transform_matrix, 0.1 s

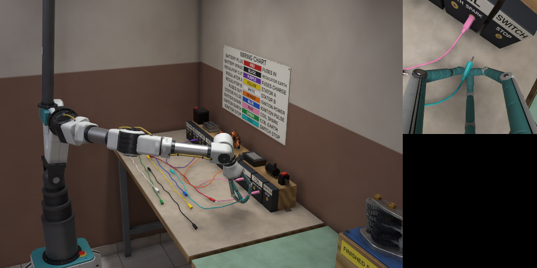R 656 -693 58, 36 -1 -93, -4 -100 -1, 5, tips 0 -18 198, 6 1 199, -1 2 199. Base. Camera -323 -2151 997, 44 83 -34, 88 -47 0
matrix: 0.934 -0.043 0.355 0.656 -0.042 -0.999 -0.010 -0.693 0.355 -0.005 -0.935 0.058; gripper: 0.005; thumb: 0.000 -0.018 0.198; index: 0.006 0.001 0.199; middle: -0.001 0.002 0.199
base: 0.000 0.000 0.000

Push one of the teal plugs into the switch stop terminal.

matrix: 0.930 -0.104 0.353 0.689 -0.099 -0.995 -0.031 -0.715 0.354 -0.006 -0.935 0.068; gripper: 0.020; thumb: 0.000 -0.004 0.193; index: -0.019 -0.011 0.187; middle: 0.021 -0.012 0.187
